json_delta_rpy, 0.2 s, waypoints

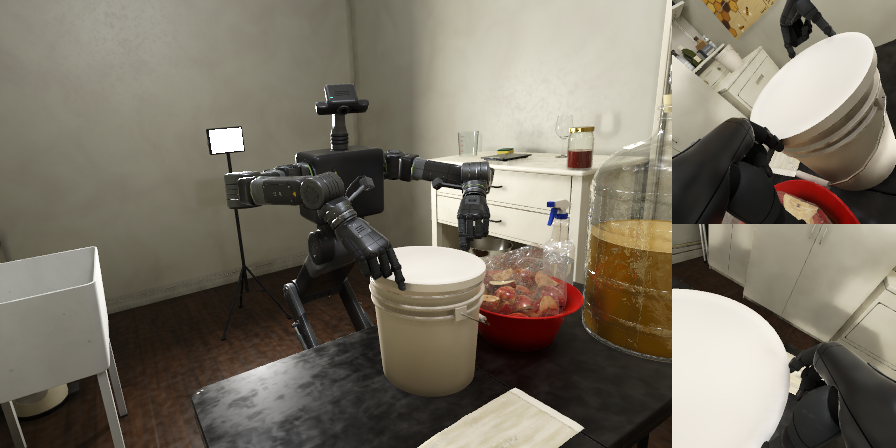R 666 -286 267, -1 26 -97, 100 9 1, 68, tips 15 -12 123, 15 99 125, 6 44 75, -10 40 66, -21 39 60. L 606 9 251, 15 -19 -97, -62 75 -24, 66, tips 15 13 123, 16 -94 126, 6 -43 74, -10 -40 66, -21 -39 60. Camera 1332 -743 595, -85 46 -25, 49 87 -8

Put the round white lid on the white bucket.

{"right": {"position": {"x": 2.2, "y": 2.5, "z": -2.5}, "rotation": {"roll": 0.2, "pitch": 0.0, "yaw": 0.2}, "grip": 0.56, "thumb": {"thumb_x": 5.4, "thumb_y": 6.4, "thumb_z": 2.5}, "index": {"index_x": 2.0, "index_y": -6.0, "index_z": 1.3}, "middle": {"middle_x": 0.0, "middle_y": 0.0, "middle_z": -0.1}, "ring": {"ring_x": -0.1, "ring_y": -0.2, "ring_z": 0.7}, "little": {"little_x": 0.3, "little_y": 0.1, "little_z": 0.0}}, "left": {"position": {"x": 1.4, "y": -4.5, "z": -0.2}, "rotation": {"roll": -0.1, "pitch": -0.1, "yaw": -0.5}, "grip": 0.73, "thumb": {"thumb_x": 0.1, "thumb_y": 0.2, "thumb_z": -0.3}, "index": {"index_x": 2.0, "index_y": -9.0, "index_z": -2.0}, "middle": {"middle_x": -0.2, "middle_y": -0.1, "middle_z": 0.7}, "ring": {"ring_x": -0.1, "ring_y": -0.4, "ring_z": 0.3}, "little": {"little_x": 0.5, "little_y": 0.1, "little_z": 0.3}}}
